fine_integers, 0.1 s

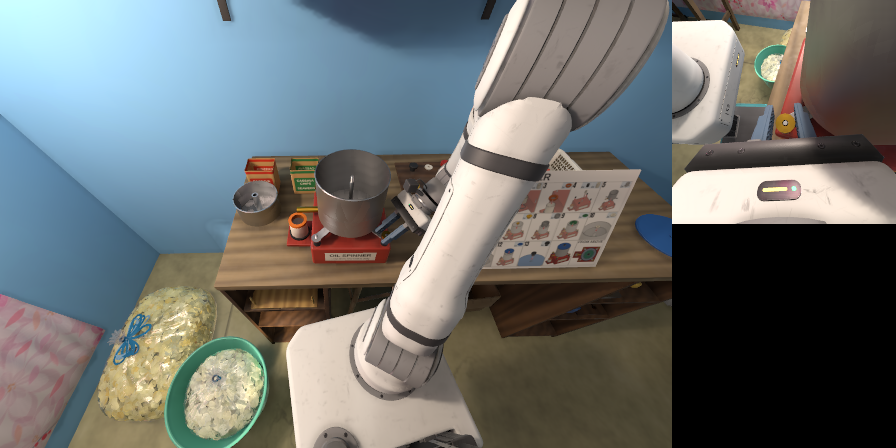R 327 -81 148, -8 71 -70, 99 11 0, 28. Base. Camera -3 134 688, 59 -15 -80, -24 -97 0
32667,-8094,14776,-16409,-18299,-6916,2826,0,0,0

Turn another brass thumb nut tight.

32780,-11418,14854,-16422,-18290,-6987,2826,1,0,0
